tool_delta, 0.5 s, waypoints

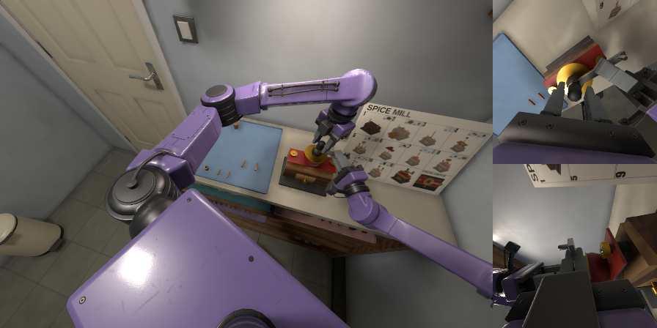R 324 482 341, -14 0 99, -1 100 0, 7. L 261 447 361, 0 100 0, 48 0 -88, 38. Base. Head 40 58. Camera 661, 0 85 53, 100 0 0

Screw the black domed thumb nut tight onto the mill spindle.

R500500500500500500493 L500500499500500348500 B500500500
